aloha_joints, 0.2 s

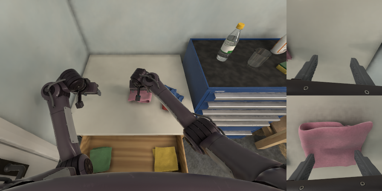R joints 39 -5 -37 53 -21 -70 57, 634 18 860, 34 0 -94, 1 100 0, 81. L joints 16 -3 22 97 -68 -91 46, 551 272 941, 37 0 -93, 0 100 0, 66. Torso joints 818. Base. Head 0 54. Camera 129 2 1519, 58 0 -82, 0 -100 0
[0.279, -0.056, 0.390, 1.692, -1.190, -1.586, 0.796, 0.60, 0.678, -0.089, -0.644, 0.930, -0.371, -1.225, 0.999, 0.73, 0.818, 0.000, 0.000, 0.000, 0.000, 0.949]

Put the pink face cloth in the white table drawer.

[0.280, -0.057, 0.392, 1.692, -1.191, -1.586, 0.795, 0.60, 0.709, -0.097, -0.673, 0.847, -0.338, -1.156, 0.986, 0.71, 0.818, 0.000, 0.000, 0.000, 0.000, 0.949]
